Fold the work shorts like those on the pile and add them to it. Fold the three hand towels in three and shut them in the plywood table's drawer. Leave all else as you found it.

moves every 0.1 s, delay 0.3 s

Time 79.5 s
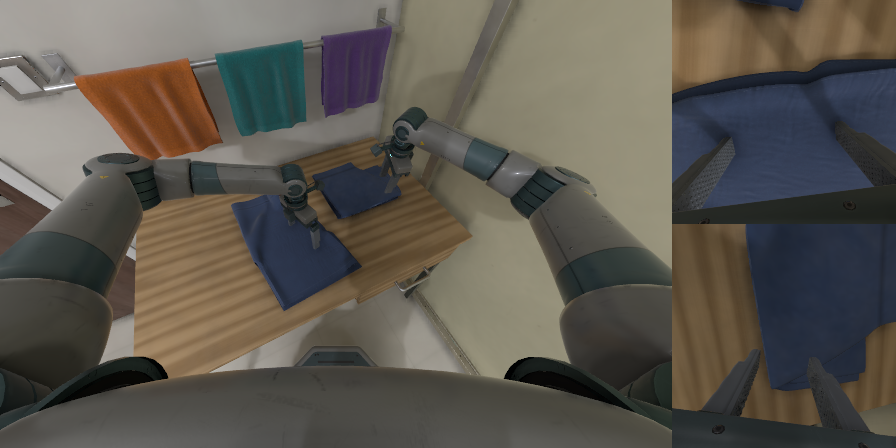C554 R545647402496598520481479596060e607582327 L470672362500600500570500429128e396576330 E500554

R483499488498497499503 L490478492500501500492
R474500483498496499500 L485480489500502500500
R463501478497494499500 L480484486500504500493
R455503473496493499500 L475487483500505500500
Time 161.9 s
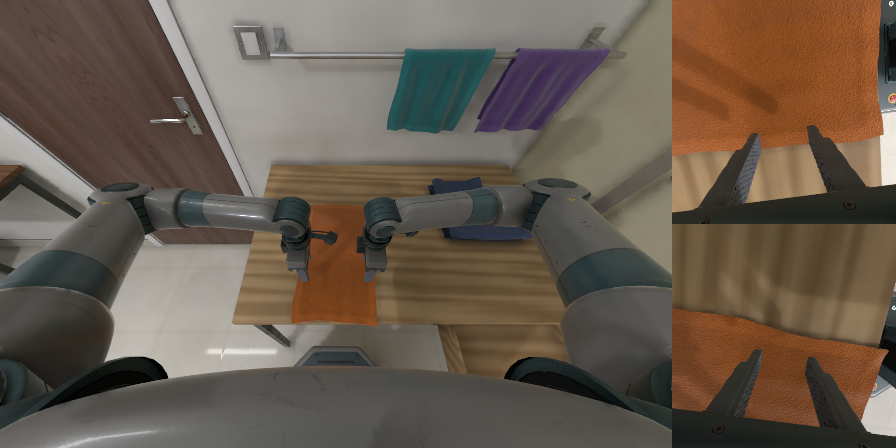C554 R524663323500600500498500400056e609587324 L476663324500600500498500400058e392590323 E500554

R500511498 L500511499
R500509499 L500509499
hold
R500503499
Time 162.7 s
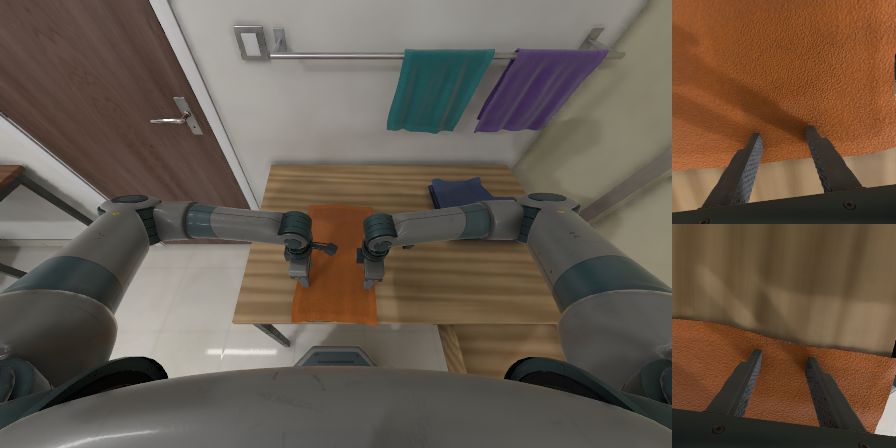C554 R525673322500600500496500400056e609593322 L476673323500600500497500400056e392595321 E500554

R500503499500501500494 L500504499500500500494
L499504499500500500490
hold
R500503499500500500500 L499504499499500500503
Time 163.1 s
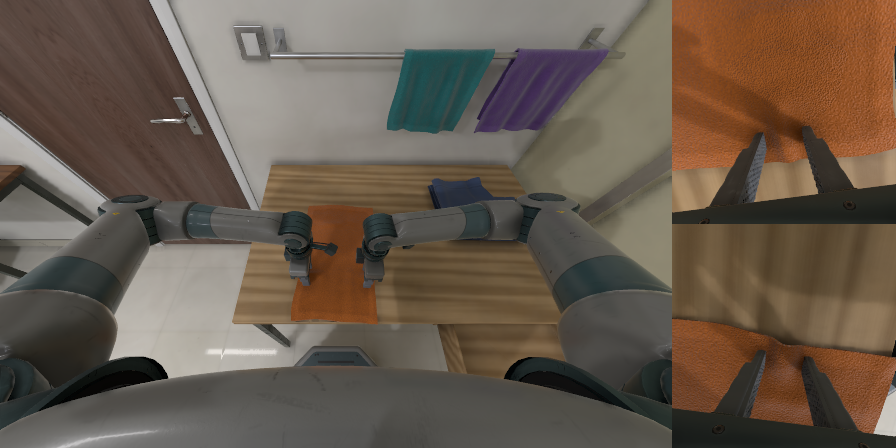C554 R525673322500600500496500400047e608593322 L477673324500600500496500400049e393595321 E500554

R500503499500500500491 L499504499499500500494
L499504499500500500490
hold
L499504499500500500503
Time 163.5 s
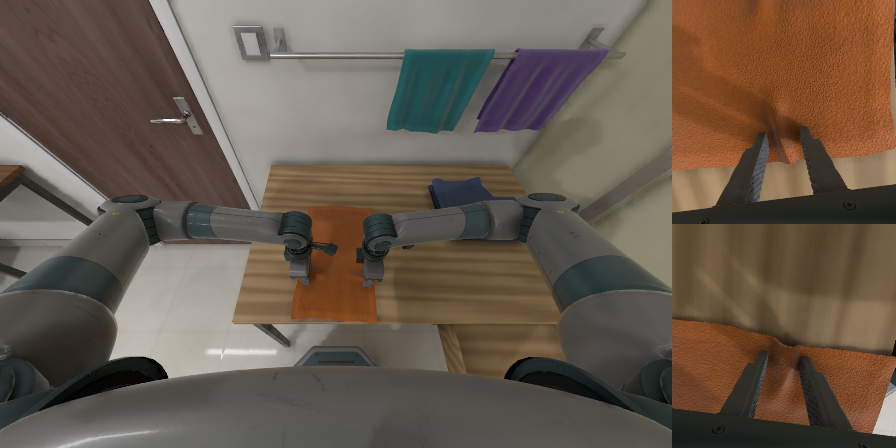C554 R525673322500600500496500400041e608594322 L477673324500600500496500400042e392595321 E500554

R500503499500500500494 L499504499500500500494
L499504499500500500490
L499504498500500500490
L499504498499500501503
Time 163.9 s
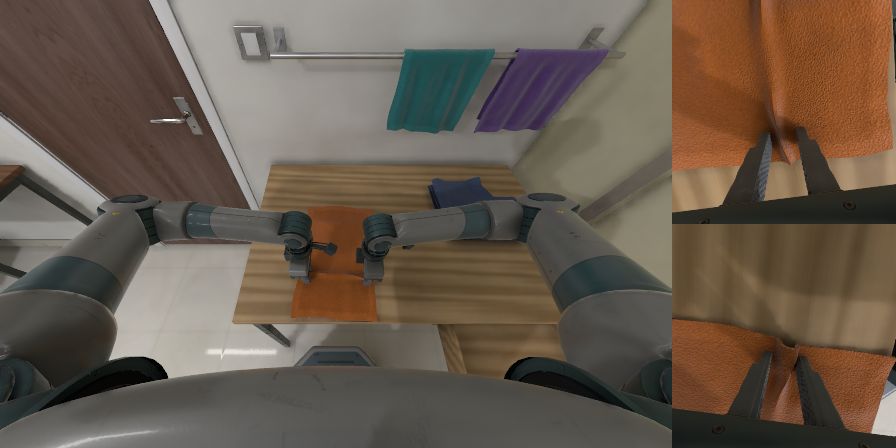C554 R525673322500600500496500400032e608594322 L477673324500600500496500400032e392595321 E500554

R500503499500500500492 L499504498499499501494
L499504499500499500490
L499504499500500500500
L499504499500500500500
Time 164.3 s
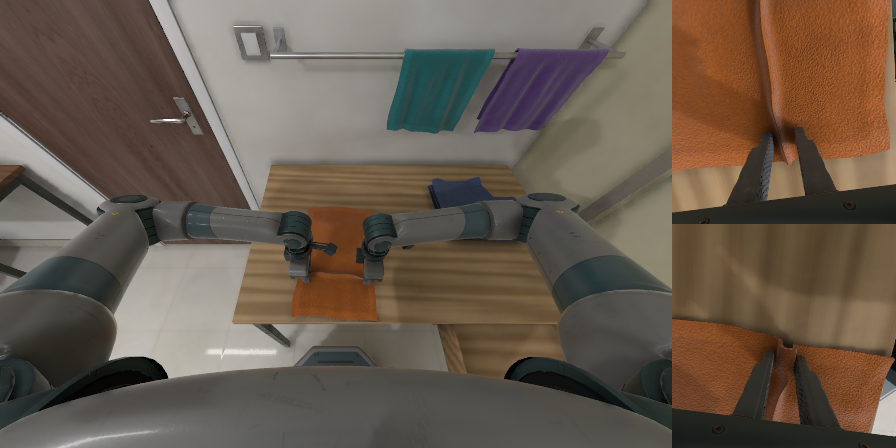C554 R525673322500600500496500400027e608594322 L477673324500600500496500400028e392595321 E500554

R500503500500500500493 L499504499500500500493
hold
R500503500500500500493
R500503499500500500493
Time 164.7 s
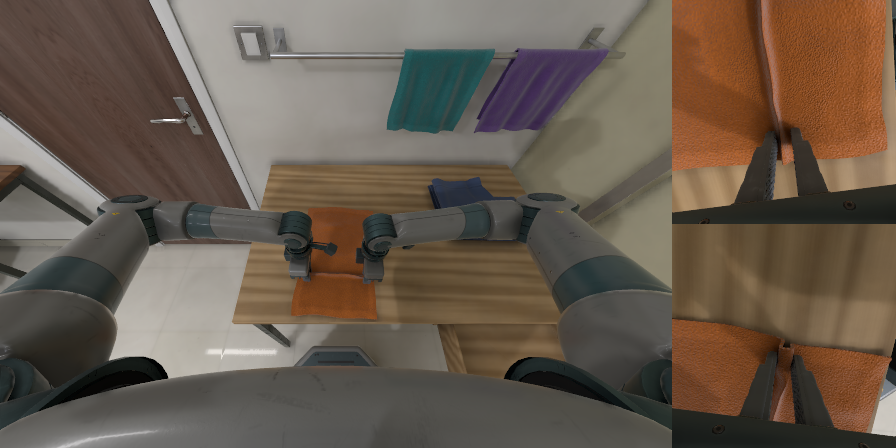C554 R525673322500600500496500400019e608594322 L477673324500600500496500400019e392595321 E500554

L499504499499500501494
hold
hold
hold
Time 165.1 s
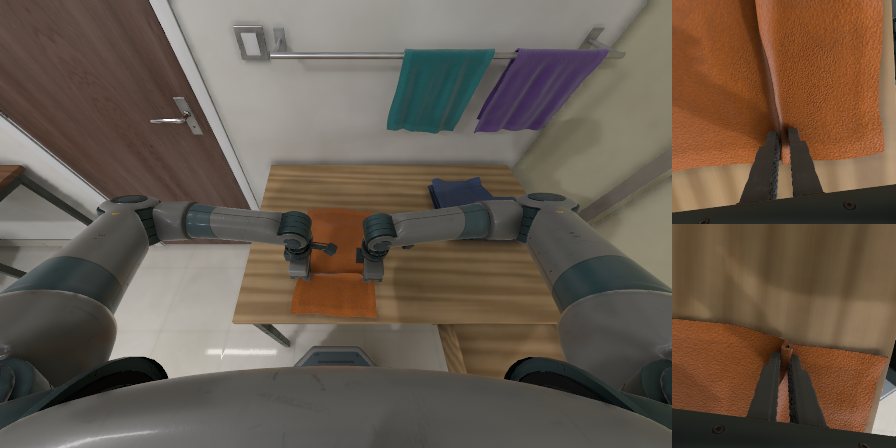C554 R525673322500600500496500400011e608594322 L477673324501600501496501400013e392595321 E500554

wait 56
R500495500 L499495499
R500487501 L499487499e499491504
R500480502 L499480500e498487506
R500476501 L500476501e498485507
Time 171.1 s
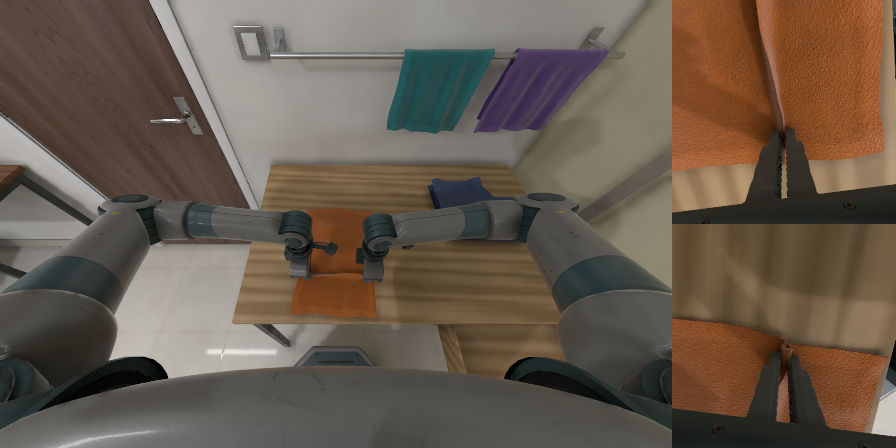C554 R525673322500600500496500400011e608594322 L477673324500600500496500400006e393595321 E500554

R500475500 L500475500
R500474501 L500474501500499500500
R500469505 L500469504501499500500
R501463508501499500500 L500463508
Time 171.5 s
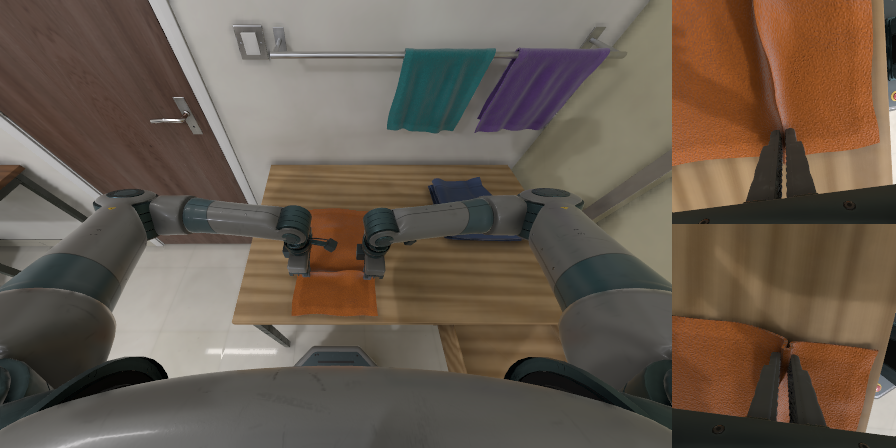C554 R525668322500600500496500400011e609591322 L476667323500600500496500400006e392591322 E500554

R500458511 L500459510501500500500
R500457511502499500500 L500457510501500500500
R500457511 L500457510502499500500
R500457511 L500457510
